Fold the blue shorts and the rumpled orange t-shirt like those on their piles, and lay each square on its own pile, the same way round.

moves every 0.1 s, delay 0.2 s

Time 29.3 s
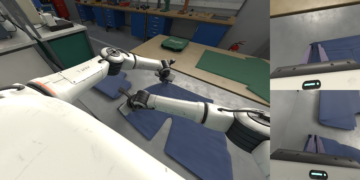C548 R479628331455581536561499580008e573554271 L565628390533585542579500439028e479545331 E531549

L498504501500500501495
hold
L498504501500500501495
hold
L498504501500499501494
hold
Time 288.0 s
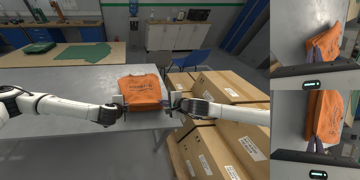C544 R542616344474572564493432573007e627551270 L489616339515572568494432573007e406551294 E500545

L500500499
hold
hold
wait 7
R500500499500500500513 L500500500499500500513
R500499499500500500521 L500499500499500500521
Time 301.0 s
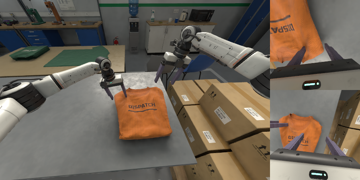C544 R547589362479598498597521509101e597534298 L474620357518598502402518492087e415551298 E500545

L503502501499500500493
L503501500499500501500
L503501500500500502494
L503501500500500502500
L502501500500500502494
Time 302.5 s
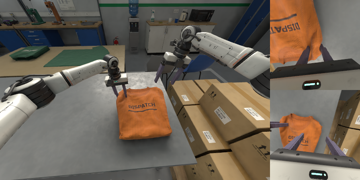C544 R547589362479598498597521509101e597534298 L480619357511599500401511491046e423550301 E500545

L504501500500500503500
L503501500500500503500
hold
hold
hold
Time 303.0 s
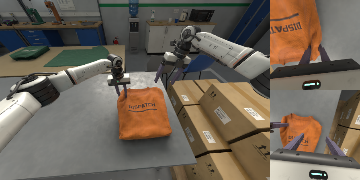C544 R547589362479598498597521509101e597534298 L481618358506600500401506491034e427548302 E500545

L503501501500500499494
L505501501500500498490
L505502500500500498500
L505502500500500498490
L505501500500500497500
L504502500500500498490
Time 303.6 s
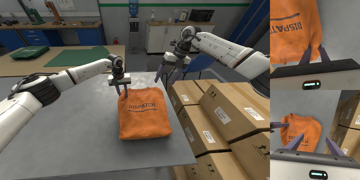C544 R547589362479598498597521509101e597534298 L482618358507600500401507491034e427549302 E500545

L503502500500500499490
L502502500
L501502500500500499491
L501502500500500499491
L500503500500500500503
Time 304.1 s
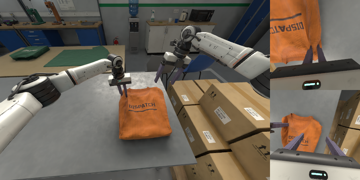C544 R547589362479598498597521509101e597534298 L484618358510600501401510491017e427549302 E500545

hold
hold
hold
L497499499500500500521
L494494499500500500537
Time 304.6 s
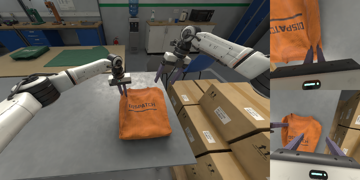C544 R547589362479598498597521509101e597534298 L484618358510599501401510491018e426549302 E500545

L494485499500500498500
L495478499500500497515
L494476500500500497500
L494477499500500498510
L492478498500500498500
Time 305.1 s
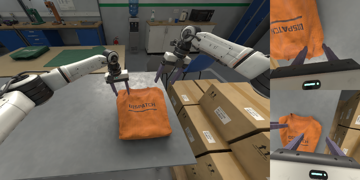C544 R547589362479598498597521509101e597534298 L481611357513599501401513491070e422547301 E500545

L491478497500500499509
L489479496500500499500
L489479496500500499508
L489479496500500499500
L490480496500500499503
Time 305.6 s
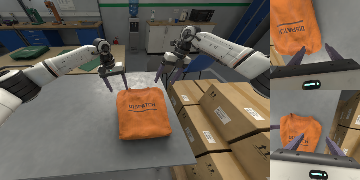C544 R547589362479598498597521509101e597534298 L477600356516599502402516491089e416542300 E500545

L492484497
L494489498
L497494498
hold
hold
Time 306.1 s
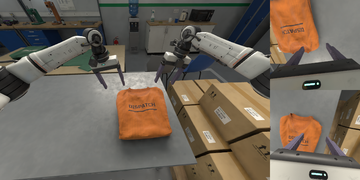C544 R547589362479598498597521509101e597534298 L472590354517598502402517491100e411538298 E500545

hold
R500508500500500500497 L502508499
R499517501 L504516496500500499500
R499527501 L506526493
R499533501 L507532492500500498500
R499536502500500500497 L507535491
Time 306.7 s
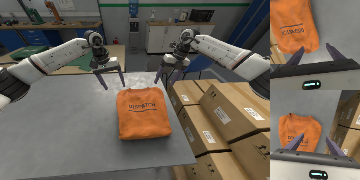C544 R547593362479598498597521509101e597536298 L473593353518598502402518491100e410540298 E500545

R498535502 L507534491500500498500
R499528501 L507527492
R499520500 L505519495
R499510500 L503509497
R500503500 L501503499
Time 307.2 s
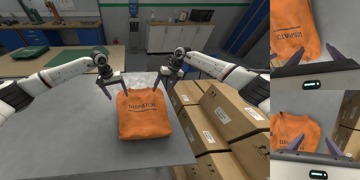C544 R547611362479598498597521509097e596544298 L477610349521598502403521491100e408549296 E500545

hold
L499500500
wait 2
R500501500 L500501500
R500503500 L500503500
R500505500 L500505500
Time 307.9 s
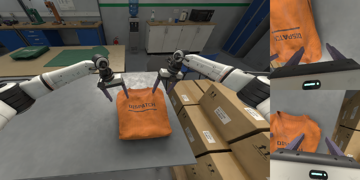C544 R546613363479598498597521509097e596545298 L477613348521598502403521491100e408550295 E500545

R500505500 L500505500
R500505500 L500505500
R500505500 L500505500
R499505500 L500504500
R499505500 L500504500
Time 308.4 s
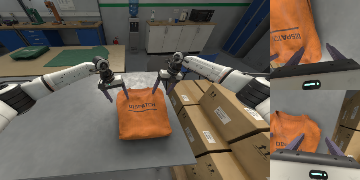C544 R546615363479598498597521509097e595546298 L477615348521598502403521491100e409551295 E500545

R500505500 L501505500
R501505500 L501505500
R500505500 L500505499
R500504500 L500505499
R500503500 L500503500
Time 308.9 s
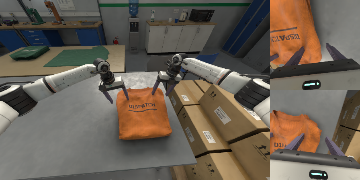C544 R546618363479598498597521509097e595547298 L477618348521598502403521491100e409552295 E500545

R500502501501500500500
hold
R500500500
hold
hold
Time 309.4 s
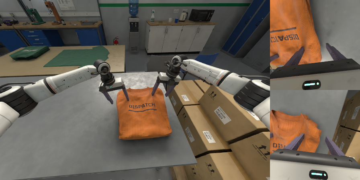C544 R546620363479598499597521509097e595548297 L477619348521598502403521491100e409553295 E500545

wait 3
R499500500500500500493 L501500500500500499492
R498500499500500500487 L502500500500500499487
R496500499499500501500 L503500500
R497500500499500501482 L503500501500501500484
R497500500500500501500 L503500501
R497500499500500501494 L503500500500500501494
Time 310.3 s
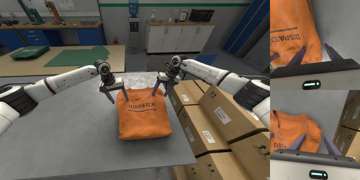C544 R545620362478598498597522509079e595548298 L478619348522598502403522492080e409553295 E500545

R497500499 L503499500
R497500500500500501494 L503500501500500500495
R497499500 L503500501
R497499499500500500492 L503500500500500500492
R497499499500500499500 L503499500500500501500
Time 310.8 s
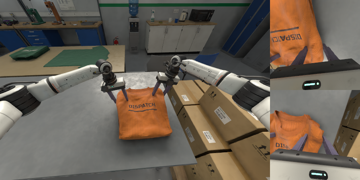C544 R543619362477597498597523509067e594549298 L480619348521598502403521492069e411553296 E500545

R497499500500500498495 L503499500500500501495
R497499500500500498500 L503499500500500501500
R497499500500500498494 L503499500500500501494
R496499500500500498500 L503499501500500501500
R497499500500500498493 L503500501500500501494
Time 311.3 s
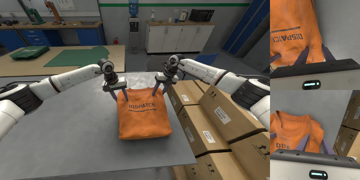C544 R542619362479598498597521509048e593548298 L482618348520598502402520492050e412553297 E500545

R497499500500500498500 L504500500500500501500
R497499500500500498495 L503499500500500501495
R496499500500500498500 L503499500500500501500
R496500500500500499495 L503499500499500501493
R497500500500500499500 L503499501499500501500
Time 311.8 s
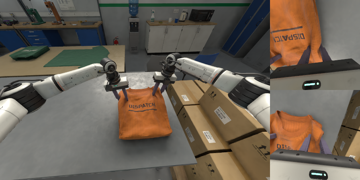C544 R540618362483599498598517509037e591547299 L483618348518598502402518492040e415552298 E500545

R498500500500500499494 L503500501500500501495
R497500500 L503500500
R497500500501500499495 L503500500500500501494
R497499500 L504499500
R497499500500500499495 L504499500500500501493
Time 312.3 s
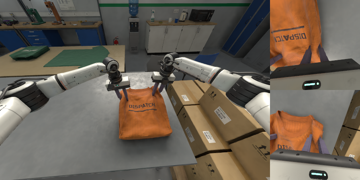C544 R538618362485599498598516509026e589547300 L485617349516599501402516492028e417551299 E500545

R497500499 L503500501
R497500500 L503500501500500501500
R498500500 L502500500
hold
hold
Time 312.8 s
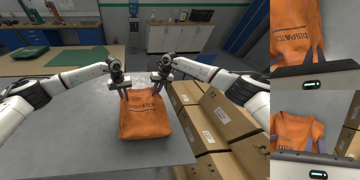C544 R537617362486599498599514509017e588546301 L487617349514599501401514492016e419551300 E500545

hold
R503496501500500500519 L497496500500499500520
R506491501500500500538 L494491500500499500539
R507484501500500501500 L493485500500500499500
R506480500500500503540 L494479499500500497540
R507478500500500503521 L493477499500500497540
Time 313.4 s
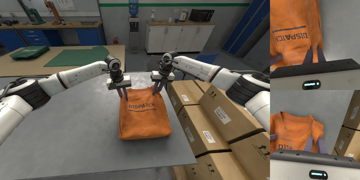C544 R538616362486599499599514509029e589545300 L485615349514599501401514491016e418550300 E500545

R508477499500500502516 L491478500500500498540
R509478497 L490479501500500499530
R509479495500500501510 L489479501500500499539
R510479495 L488479500500500499500
R510480494499499501510 L487480501500500499540
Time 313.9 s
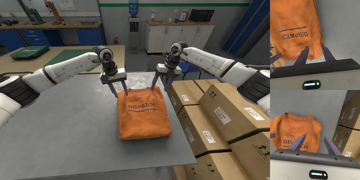C544 R542605362482598499598518509085e594541299 L482604349518598502402518491056e413546298 E500545

R510479494 L487481501500500499528
R509480494500500501505 L488481501500500499513
R508484495 L490484500
R506489497 L493489501
R503495499 L496494501
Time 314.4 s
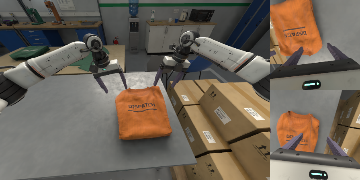C544 R548592358480598499598520509110e601536296 L474592349520598502403521491109e407541296 E500545

R501499499499500501500
hold
R500500500500500500500
hold
R499501501500500499483 L500502501
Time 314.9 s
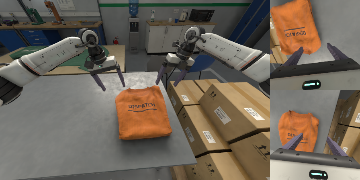C544 R549589357479598498597521509110e602535295 L472589349520598502403521491109e406539296 E500545

R497505504500500498500 L501509503
R494510507500500496460 L502517506500500500494
R490517511500500494460 L502527510
R487522515501500492460 L502535513500500500490
R486524517501500491463 L503538514
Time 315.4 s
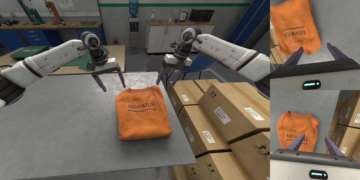C544 R548591359483598498598517509081e599535297 L473593350520598502402520491109e407541296 E500545

R487522516501500491467 L503537513500500501489
R490518513502500493500 L502530510
R492512509502500495500 L502521508
R496506504 L501510504
R499502501500500499500
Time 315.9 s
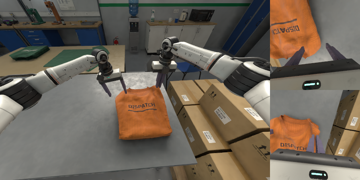C544 R541603367498600499600502509007e582537303 L474612357519598501402519491098e414549298 E500545

hold
L500500500
hold
R500501501 L500502500
R500503501 L500504500
R500505500 L500506500
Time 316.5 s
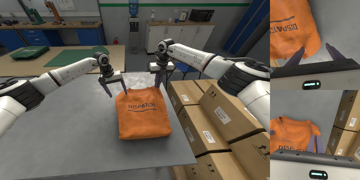C544 R540605368500600500600500509007e579538304 L474614358519598501402520491098e415550298 E500545

R500505500 L500506500
R500505500 L499505500
R500505500 L499505500
R500505500 L499506500501500501500
R501504500 L500506500
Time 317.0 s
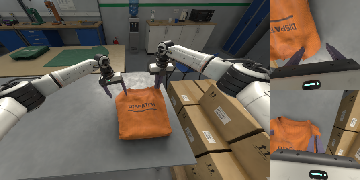C544 R540607368500600500600500509007e579539304 L474617358519598501402520491098e415551298 E500545

R501504500 L500505500
R501504500 L500504500
R500503500 L500503500
hold
hold
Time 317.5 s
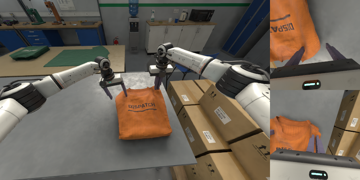C544 R540609368500600500600500509007e579540304 L474620358519598502402519492098e415552298 E500545

hold
R500501500 L501501500500499500494
R500502500 L503501501500499500488
R500502500 L503500501
R500503501501501501500 L503500500499500500482
R500503501 L504500500
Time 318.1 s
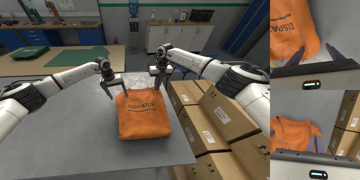C544 R540610368500600500600500509007e579540304 L475620358519598502402519491098e415552298 E500545

R501502500500500500500 L503501500500500501494
R500502500 L503500500
R500503500 L503500500500501501494
R500503500 L503500500
R500503500 L503501500500500501493
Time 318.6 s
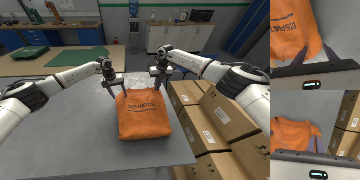C544 R540611368500600501600500509007e579541304 L476620358519598502402519491069e416552298 E500545

R500502500 L503500500500500502500
R500502500 L503500500500500502495
R500503500 L504500500500500502500
R500503500 L503500500499500502494
R500502500 L503500500
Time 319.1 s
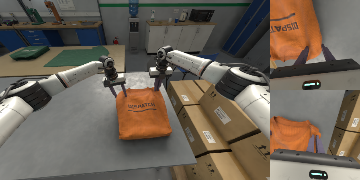C544 R540613368500600500600500509007e579541304 L478619359517599502402517491057e419552299 E500545

R500502500 L503500501500500502494
R500502500 L503500501
R501503500 L503500500500500501494
L504500500500500501500
R500503501 L504501500500500501493
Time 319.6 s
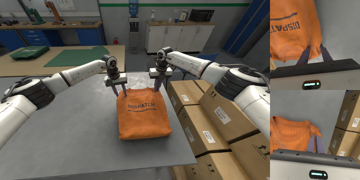C544 R540614368500600500600500509007e579542304 L479619359514599501401514491045e422551301 E500545

R500503501 L505500500
R500503500 L505500500500500501494
R500502500 L506500500
R501503500 L505501500500500500493
R500503500 L506501500500500500500
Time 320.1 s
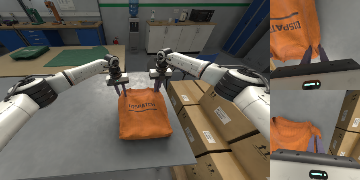C544 R541615368500600500600500509007e579543304 L481618359512599501401512491029e424550301 E500545

R501503500 L506501500500500500492
R501503500 L506501500500501500500
L505501500
R500502501 L505501500499500500491
L503501499499500500491
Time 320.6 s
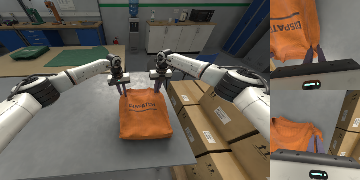C544 R541616368500600501600500509007e579543304 L483618359511599501401511491017e426550302 E500545

L502501499500500500504
R500500500
L502502500500500499500
L501502500
R500500500
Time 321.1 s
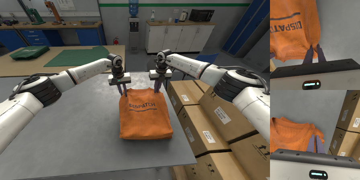C544 R541617368500600500600500509007e579544304 L483618359510600501401510491017e427549302 E500545

hold
L500500500
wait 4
L500498500500500500496
L500496500
L501496500500500500495
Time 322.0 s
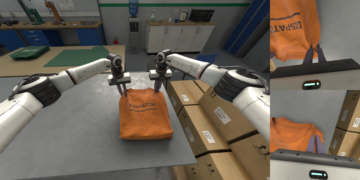C544 R541617368500600500600500509007e579544304 L483618359510599501401510491017e427549302 E500545

L501497500
R501500500 L501498501
R502500500 L502499501
R503500500 L503499500
R504500500 L504499500
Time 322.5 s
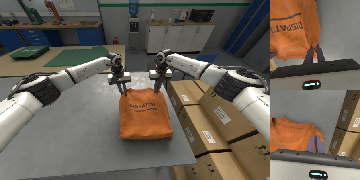C544 R541617368500600500600500509007e579544304 L484616359510599501401510491014e427549302 E500545

R505500500 L505500501
R506500500 L506500501
R507500500 L507500500
R506500500 L507500500
R504500500
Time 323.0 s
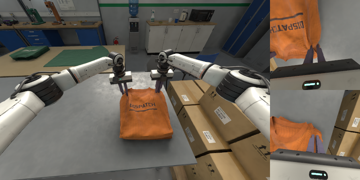C544 R543617368500600501600500509007e581543303 L486616360510599501401510491014e429548303 E500545

L501501501
hold
hold
hold
hold
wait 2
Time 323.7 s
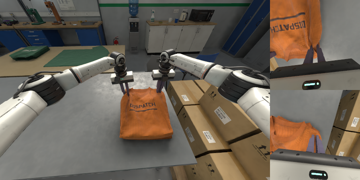C544 R545617368500600501600500509007e582543303 L488616360510599501401510491014e431548303 E500545

hold
hold
hold
hold
hold
hold
L501503500
L501505500
hold
L500502500
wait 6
R500496500 L498499500500500500514
R500491500500500500507 L496497499500500500529
